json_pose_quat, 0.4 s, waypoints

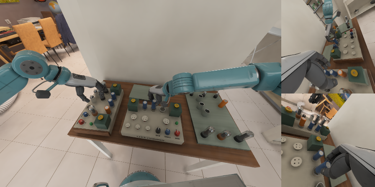R 469 -121 130, 0 0 -100, 87 50 0, 19, tips 16 30 125, 21 65 125, 4 63 125. L 460 175 215, 1 1 -100, -43 90 0, 45, tips 15 -17 124, 21 -77 125, 4 -77 125. Base. Head -6 47. Camera 145 -9 551, 68 -7 -73, -11 -99 0
{"right": {"position": [0.469, -0.121, 0.130], "rotation": [0.001, -0.499, -0.867, 0.001], "gripper": 0.019, "thumb": [0.016, 0.030, 0.125], "index": [0.021, 0.065, 0.125], "middle": [0.004, 0.063, 0.125]}, "left": {"position": [0.460, 0.175, 0.215], "rotation": [0.003, -0.221, 0.975, 0.002], "gripper": 0.045, "thumb": [0.015, -0.017, 0.124], "index": [0.021, -0.077, 0.125], "middle": [0.004, -0.077, 0.125]}, "base": [0.000, 0.000, 0.000], "head": [-0.108, 0.812]}

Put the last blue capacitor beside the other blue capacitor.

{"right": {"position": [0.469, -0.122, 0.125], "rotation": [-0.005, -0.499, -0.867, -0.001], "gripper": 0.004, "thumb": [0.017, 0.044, 0.121], "index": [0.020, 0.058, 0.123], "middle": [0.004, 0.056, 0.123]}, "left": {"thumb": [0.016, -0.017, 0.124]}}
